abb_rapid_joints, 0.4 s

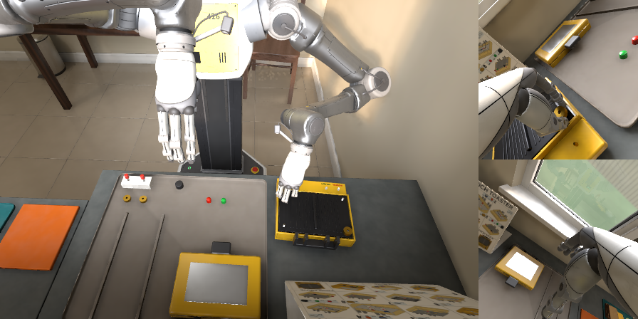R joints 106 39 -67 98 -104 94 -100, 560 39 443, 0 0 -100, 100 0 0, 104, tips 9 -10 133, 25 112 135, 7 113 135, -11 113 131. L joints 2 60 -37 140 19 -67 46, 440 272 66, 0 1 -100, -95 31 1, 17, tips 16 -34 135, 26 -66 136, 6 -68 135, -10 -44 67. Torso joints 724. Base. Camera 949 150 836, -64 -3 -77, -4 100 0
T_ROB_R: MoveAbsJ [106.4,39.5,-66.6,97.6,-104.0,93.7,-100.2], vmax, fine, tool0;
T_ROB_R: g_MoveTo 103.7;
T_ROB_R: Set_thumb [8.8,-10.0,133.1];
T_ROB_R: Set_index [24.9,112.2,134.9];
T_ROB_R: Set_middle [6.5,112.7,135.3];
T_ROB_R: Set_ring [-11.4,113.1,131.3];
T_ROB_L: MoveAbsJ [1.6,59.7,-36.8,140.2,19.3,-67.4,45.7], vmax, fine, tool0;
T_ROB_L: g_MoveTo 17.4;
T_ROB_L: Set_thumb [15.7,-33.7,134.7];
T_ROB_L: Set_index [25.7,-66.4,135.9];
T_ROB_L: Set_middle [6.2,-68.1,134.9];
T_ROB_L: Set_ring [-10.5,-43.7,66.9];
Set_torso [723.6];
Set_base [0.0,0.0,0.0];

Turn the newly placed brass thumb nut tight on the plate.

T_ROB_R: MoveAbsJ [106.3,39.5,-66.6,97.6,-103.9,93.7,-100.3], vmax, fine, tool0;
T_ROB_L: MoveAbsJ [21.5,78.7,-51.0,133.5,68.1,-38.8,-10.5], vmax, fine, tool0;
T_ROB_L: g_MoveTo 1.9;
T_ROB_L: Set_thumb [16.2,-39.8,133.1];
T_ROB_L: Set_index [25.2,-62.8,135.0];
T_ROB_L: Set_middle [6.2,-65.1,134.0];
T_ROB_L: Set_ring [-10.5,-45.0,64.3];
Set_base [0.1,-0.1,0.0];
